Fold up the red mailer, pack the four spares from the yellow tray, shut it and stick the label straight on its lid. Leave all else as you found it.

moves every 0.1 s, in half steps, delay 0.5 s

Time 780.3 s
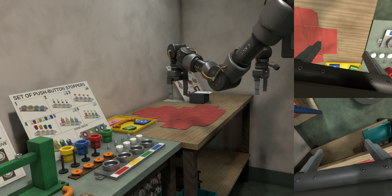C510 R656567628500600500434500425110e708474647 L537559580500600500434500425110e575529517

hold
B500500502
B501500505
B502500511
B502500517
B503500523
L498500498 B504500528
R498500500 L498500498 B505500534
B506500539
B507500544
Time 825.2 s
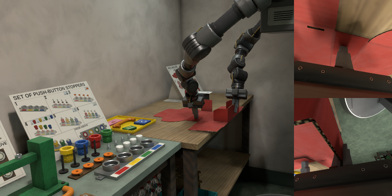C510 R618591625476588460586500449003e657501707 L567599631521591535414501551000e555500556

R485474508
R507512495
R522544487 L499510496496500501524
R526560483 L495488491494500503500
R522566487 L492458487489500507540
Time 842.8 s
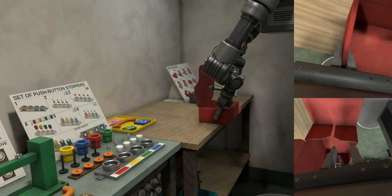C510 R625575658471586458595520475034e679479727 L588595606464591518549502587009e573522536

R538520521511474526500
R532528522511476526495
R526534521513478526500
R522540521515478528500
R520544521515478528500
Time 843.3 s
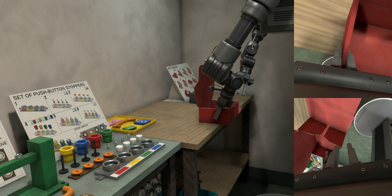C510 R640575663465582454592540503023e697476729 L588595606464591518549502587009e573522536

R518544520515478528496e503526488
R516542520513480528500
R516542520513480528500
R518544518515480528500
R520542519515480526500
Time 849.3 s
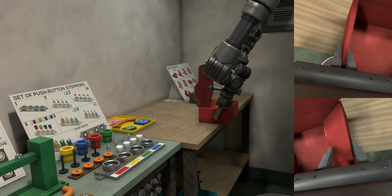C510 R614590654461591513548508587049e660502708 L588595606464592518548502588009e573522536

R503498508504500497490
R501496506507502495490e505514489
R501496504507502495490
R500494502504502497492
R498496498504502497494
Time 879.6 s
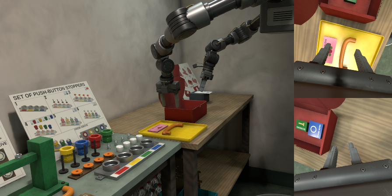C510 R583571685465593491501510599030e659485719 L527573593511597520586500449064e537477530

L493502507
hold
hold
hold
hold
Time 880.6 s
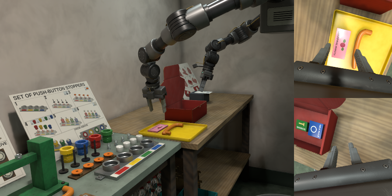C510 R582571685465593491501510599030e659485719 L512578591514596524586500449064e537478536

R500502500
R500510500e496506501 L500510500e500512498
R500526500e496522501 L500526500e500530498
R500540500e498538500 L502542500e500544498
R500544500e500544500 L500546500e500544500
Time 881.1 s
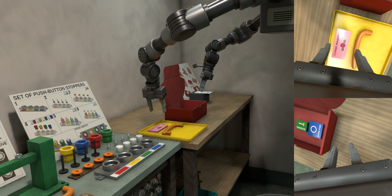C510 R582571685465593491501510599030e659485719 L512578591514596524586500449064e537478536

R500540500e500542500 L500540500e500540500
R500526500e500528500 L500526500e500528498
hold
hold
hold
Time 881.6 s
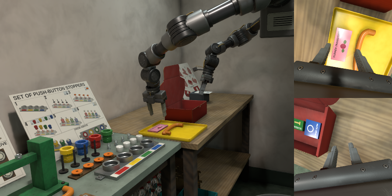C510 R582577685465593491501510599030e658489719 L512584591514596523586500449064e537483536

hold
hold
L498514500
L496530500
L496540500
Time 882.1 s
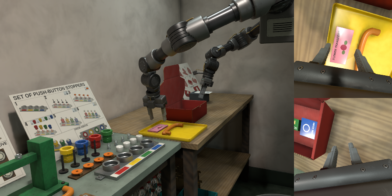C510 R582582685465593491501510599030e658495719 L512589591514596524586500449064e537489536

L496542500
L498536498
L500526498500500500500
L500512500
hold
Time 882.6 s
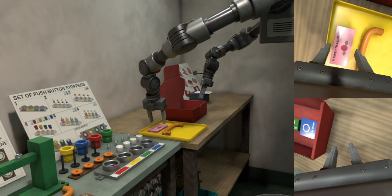C510 R582582685465593491501510599030e658495719 L511593591514596524586500449064e538491538

hold
L500500500500500500496
hold
hold
L500500500500500500496
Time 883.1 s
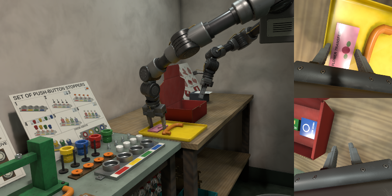C510 R582582685465593491501510599030e658495719 L511600591514596524586500449064e542496544

hold
L500500500500500500496
hold
hold
hold
L500500500500500500496
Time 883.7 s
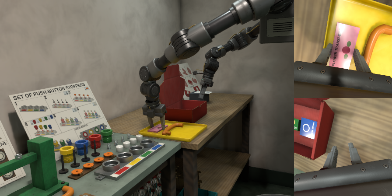C510 R582582685465593491501510599030e658495719 L511600591514596524586500449056e542496544

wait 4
L502500498
hold
hold
hold
R500496500 L500496500
R500482500e500482500 L500482500e498480498
R500464500e500466500 L498464500e498462498
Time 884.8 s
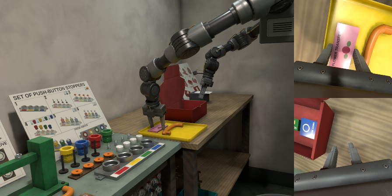C510 R582582685465593491501510599030e658495719 L511600591514596524586500449055e542496544

R500454500e500456500 L500452500e497452496
R502456498e500458500 L502454498e497456494
R502462500e500460500 L500460498e502462500
R500478500e500472496 L500478500e505476509
R500494500
hold
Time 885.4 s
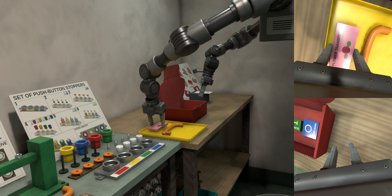C510 R582578685465593491501510599030e658491719 L511596591514596524586500449055e541492544

hold
L498498500
hold
L504486497
L513464492
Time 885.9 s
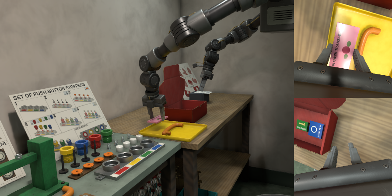C510 R582570685465593491501510599030e658483719 L511588591514596524586500449055e542484544

L529444477
L547436465
L564444472
L575460497
L572476535500500498500
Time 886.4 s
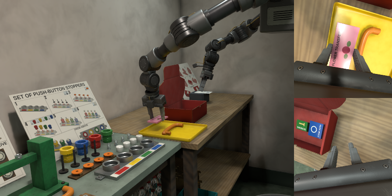C510 R582570685465593491501510599030e658484719 L511588591514596523586500449055e541484543

L558490570
L549498591
L545500596500498500500
L545498596
L545496594
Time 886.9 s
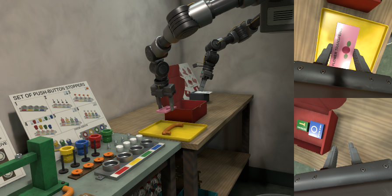C510 R582570684465593491501510599030e658483719 L524574585514596524586500449055e537476521

L545496592
L545496594
L545496594
L545498594
L540510586
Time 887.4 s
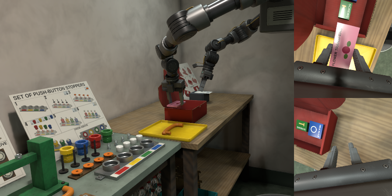C510 R582570685465593491501510599030e658483719 L538572608514596524586500450055e538479537

L535526575500498502500
L524548551
L511566524
L501576504502500500500
L498576498
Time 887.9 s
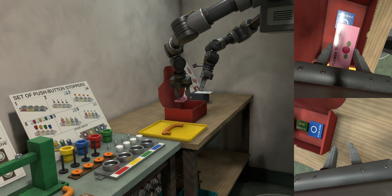C510 R582570685465593491501510599030e658483719 L550572633514596524587500450055e545481560

L500562498
L502546500
L500526500
hold
hold
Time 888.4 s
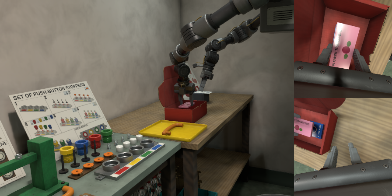C510 R583570685465593491501510599030e658483719 L555585644514596524587500450055e557488575

hold
L500500500500500500514
hold
hold
hold
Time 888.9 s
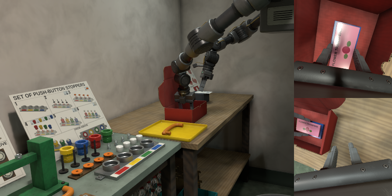C510 R583570685465593491501510599030e658483719 L555596644514596524587500450055e564493580

hold
hold
hold
L500484500
L500460500
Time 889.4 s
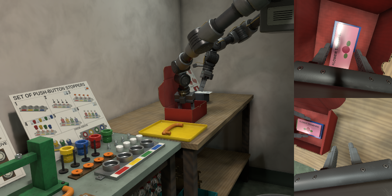C510 R583570685465593491501510599030e658483719 L555596644513596524587500450069e564493580

L498430498
L499408496
L489414476
L474436446496502501496
L461466421494504501500
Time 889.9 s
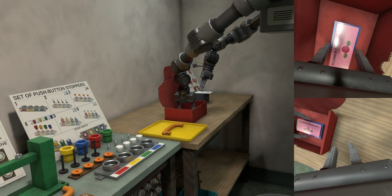C510 R583570685465593491501510599030e658484719 L556595644514596524587500450069e563493579

L455492408494506501496
L454508402496506501500
L452512399494506503496
L453512404494506503500
L453512404494504503496
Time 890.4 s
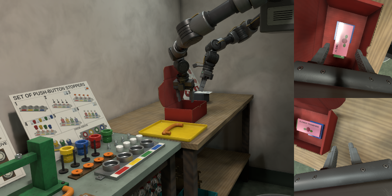C510 R583570685465593491501510599030e658484719 L553575639512596524587501450066e549483567

L455516404496504503500
L455524406496506501496
L455536410494504501500
L458546416494504503496
L466544431
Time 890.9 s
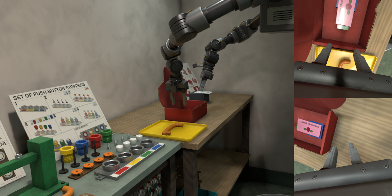C510 R582570685465593491501510599030e658483719 L540576614511598518584501446058e540480548

L476534449498502502496
L486520468498502502500
L493508489500502502496
hold
hold
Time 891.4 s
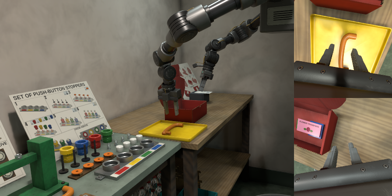C510 R582570685465593491501510599030e658483719 L528584589509599513582500442046e538480533

hold
hold
L500504498500496500500
L498510498500490500500
L496516498500486500500
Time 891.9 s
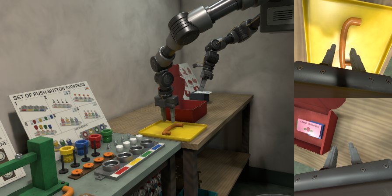C510 R582570685465593491501510599030e658483719 L524589582508599512581501441038e539482530

L496522498500484500500
L498530500500490500500
L500536500
L500536498
L500528500
